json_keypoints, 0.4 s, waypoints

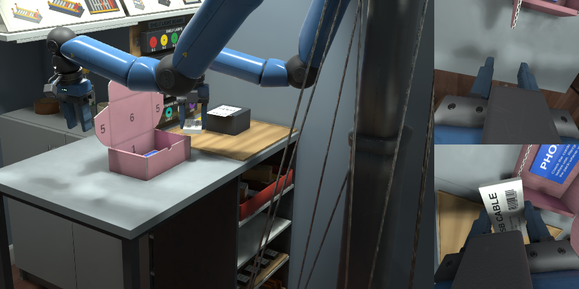R 473 -80 106, 0 0 -100, 85 52 0, 54. L 595 264 171, -1 -16 -99, -100 -5 2, 41. Base. Camera -482 1263 627, 51 -79 -33, -84 -55 2
{"right": {"points": [473.0, -79.7, 226.5, 441.2, -99.4, 106.6, 504.2, -60.8, 106.3]}, "left": {"points": [596.1, 282.5, 289.4, 565.0, 261.8, 171.4, 625.4, 265.2, 170.4]}, "base": [0.0, 0.0, 0.000]}

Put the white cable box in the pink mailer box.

{"right": {"points": [534.6, 38.8, 219.7, 498.7, 37.6, 99.7, 570.6, 41.2, 99.7]}, "left": {"points": [596.5, 282.8, 289.0, 565.3, 262.0, 171.0, 625.7, 265.4, 170.0]}, "base": [0.2, 0.0, 0.000]}
